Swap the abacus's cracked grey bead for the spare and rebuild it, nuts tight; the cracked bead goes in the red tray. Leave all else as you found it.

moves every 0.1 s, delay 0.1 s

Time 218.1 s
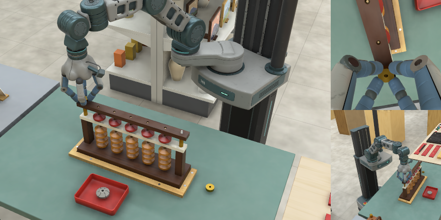C539 R437704519500600501400500500021t500480656i520500657m500520656r481500657e489638568

R499498500499561500500
R499498500500561500500
R500498500500561500500
R500499500500561500500
R500498500500561500500
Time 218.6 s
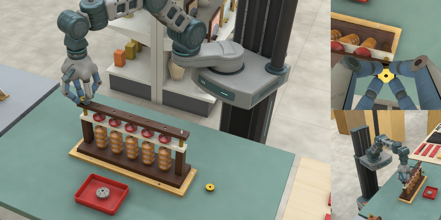C539 R437704518500600500456500590021t500480656i520500657m500520656r480500657e490636567

R500498500500561500500e502498498
R500499500500561501500
R500498500500558501500
R500498500500538500500
R500498500500515500500
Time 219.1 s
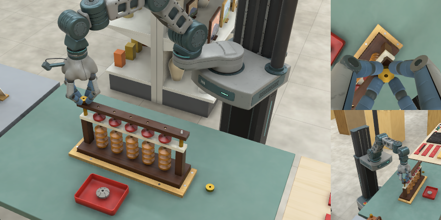C539 R437704518500600500557500582021t500481656i520500657m500520656r481500657e492635566

R500498500500503500500
hold
hold
R500498500500498500500t500507498i487500494m500487494r513500494
R500498500500496500500t500503499i495500498m500495498r505500498
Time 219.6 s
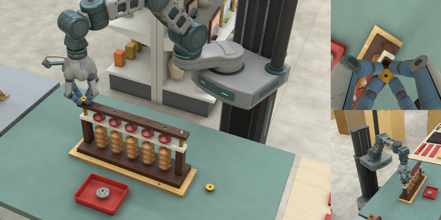C539 R437704518500600500562500578021t500481656i520500657m500520656r480500657e492634565

R500498500500495500500t500499500i501500500m500501500r499500500
R500499500500491500500t500497500i503500500m500503500r497500500
R500499501500473500500t500495500i504500500m500504500r496500500
R500500501500454500500
R500500500500444500500t500498500
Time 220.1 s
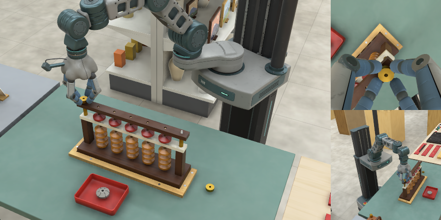C539 R437703518500600500536500593028t500477656i523500657m500524657r477500657e492635566

R500500500500442500500e496505505
R501500500500442500500t500499500i502500500m500502500r497500500
R500500501500442500500t500498500i503500500
R500500500500442500500t500497501m500502500r497500500
R500500500500442500500
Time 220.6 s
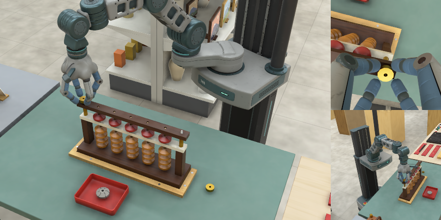C539 R437703519500600500436500577033t500474657i526500657m500527657r473500657e490636567

R500500500500442500500
R500500500500442500500
R500500500500441500500e496506503
R500500500500441500500
R500500501500442500500
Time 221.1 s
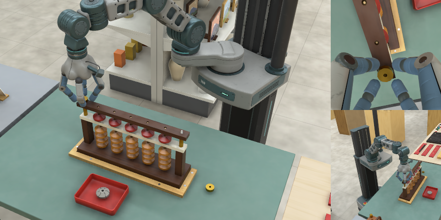C539 R437703518500600500402500481036t500473657i528500657m500527657r472500657e489638569

R500500500500442500500
R500500499501442500500
R500500500500442500500
R501500500500442500500
R500500500500442500500
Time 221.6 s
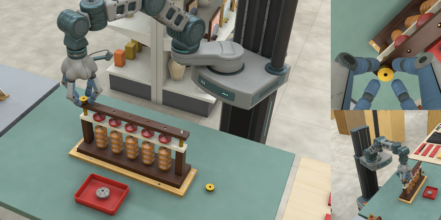C539 R437703518500600500469500405036t500473657i528500657m500527657r472500657e488640569

R500500500500442500500
R500500500500442500500
R500499500500442500500e499504501
R500500500500446500500
R500500499500465500500e500501500
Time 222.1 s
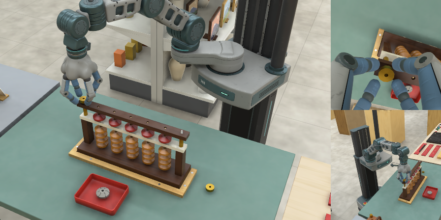C539 R437703519500600500568500426036t500473657i528500657m500527657r472500657e487642570

hold
R500500500500498501500
hold
hold
hold
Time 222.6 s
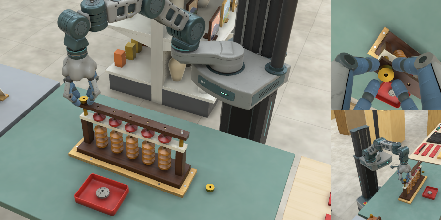C539 R437703518500600500582500442036t500473657i528500657m500527657r472500657e488642570

Rt500505500i496500500m500496500r505500500
R501500500500501500500
R500500500500503500500t500505500i496500500
R500499500500504500500t500505500i496500500m500496500r505500500
R500499500500504500500t500505500i496500500m500496500r505500500
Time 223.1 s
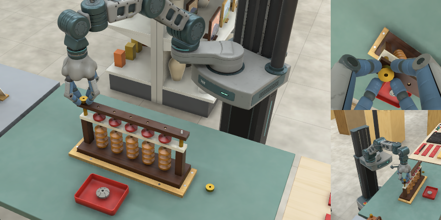C539 R437704518500600500580500440027t500478657i524500657m500524657r477500657e488642570

R500500500500508500500t500505500i496500500m500496500r505500500
R500500500500526500500t500500499i498500500m500496500r505500500
R500500500500545500500t500505497i494500497m500494497r506500497
R501501500500555500500t500509495i487500494m500488494r512500493e501498499
R500501500500557499500t500514494i482500491m500483491r518500490
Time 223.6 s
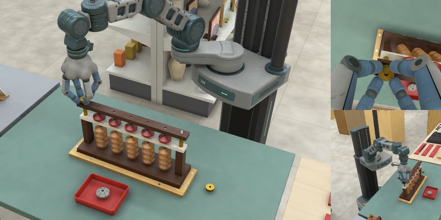C539 R437703518499600500553500415023t500479658i522500658m500521658r480500658e488642570

R500500500500557499500
R500500500500557500500
R501500500500557500500t500512494
R500500499500557500500
R500500499500557500500
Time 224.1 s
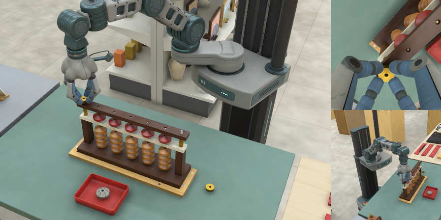C539 R437704519500600500453500412020t500481657i520500657m500520657r481500657e488641570

R500499499500558501500
R500499499500558500500
R500500499500555500500
R500500499500545500500
R499499500500534501500
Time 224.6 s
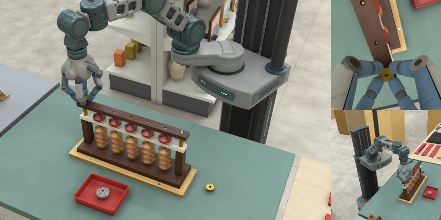C539 R437704519500600501400501495020t500481657i520500657m500520657r481500657e489639568

R499499500499528501500
R499500500499527500500
R499500500500527500500
R499499499500527500500
R499499500500527500500
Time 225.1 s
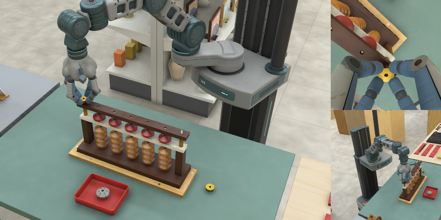C539 R437704519500600500415500553020t500481657i520500657m500520657r481500657e489638568

R499500500500527500500
R499500500500527500500
R499499500500527501500
R499499500500527501500
R499499500500527500500
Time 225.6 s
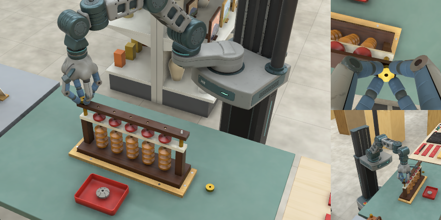C539 R437704518500600500451500587020t500481657i520500657m500520657r481500657e490636567

R499500500500527500500e499501500
R499500500500527500500
R499499500500527500500
R499499500500527500500
R499499500500527501500
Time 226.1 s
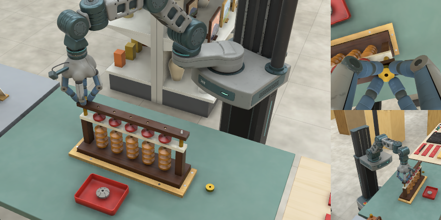C539 R437704518501600500498500600020t500481657i520500657m500520657r481500657e490636567

R499499500500526501500
R499500501500520500500t500511495m500483491
R500500500500493500500
hold
hold
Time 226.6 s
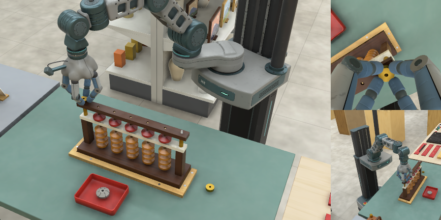C539 R437704518500600500517500599020t500481657i520500657m500520657r481500657e491635566

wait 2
Rt500507497i490500495m500490495r511500495
Rt500501499i498500499m500498499r502500499
Rt500498500i502500500m500502500r498500500
Rt500496500i504500500m500504500r496500500
Rt500492500i508500500m500508500r492500500
Rt500491500i508500500m500509500r491500500
Rt500494500i505500500m500505500r494500500
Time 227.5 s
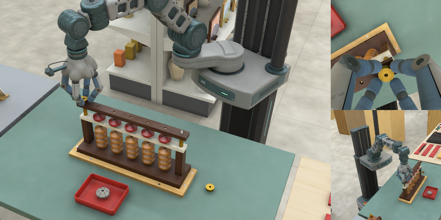C539 R437703518500600500516500599029t500476657i524500657m500524657r477500657e491635566

hold
R502495499500497500500
R505483498500491500500
R514476493500482500500
R531482485500469500500
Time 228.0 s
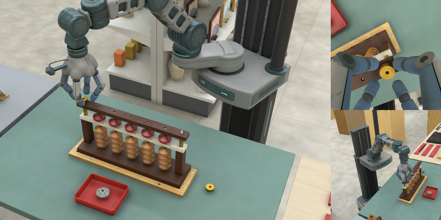C539 R438701518500600500510500600040t500471657i529500657m500530657r471500657e492635566

R546492479500459500500
R553497476500456500500
R553499476500455500500
R552500475501455499500e519496498
R552500475501455499500
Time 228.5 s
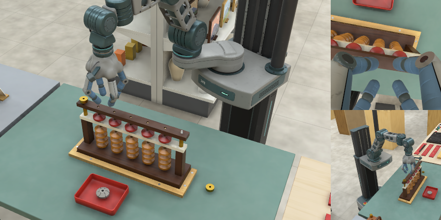C539 R460696507499600500443500582040t500471657i529500657m500530657r471500657e504629566

R552500476500456499500
R553500475500456499500
R553500476500455500500
R552500476500455500500
R552500476500456499500
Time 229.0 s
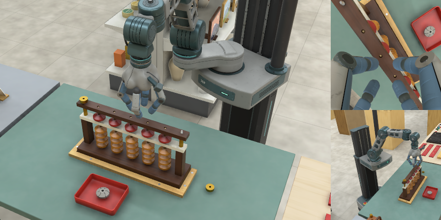C539 R488696494499600500401499514040t500471657i529500657m500530657r471500657e514627562

R552500475500456499500
R552500475500455499500
R552500476500455500500
R552502476500456500500
R551506476500456500500e519510478
